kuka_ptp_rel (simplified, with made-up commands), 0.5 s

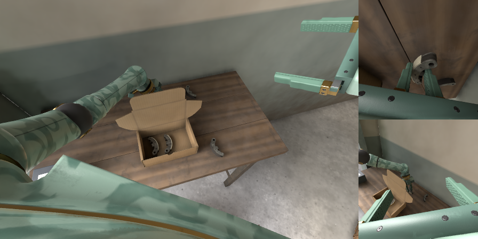R joints 45 49 -31 124 -105 60 -54, 433 -94 478, 34 88 -33, 90 -21 38, 110. L joints 37 23 -32 49 81 -72 -65, 544 256 38, 23 -39 -89, 97 16 18, 24. Torso joints 500. Base. Head 19 57. Camera 91 22 684, 51 17 -84, 32 -95 0

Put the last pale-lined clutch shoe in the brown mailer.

R: PTP_REL {A1 0.00, A2 -0.02, A3 -0.01, A4 -0.08, A5 0.03, A6 0.01, A7 -0.07}
L: PTP_REL {A1 0.56, A2 10.19, A3 -0.24, A4 26.38, A5 7.65, A6 -17.21, A7 24.43}
L: GRIP(0.4)
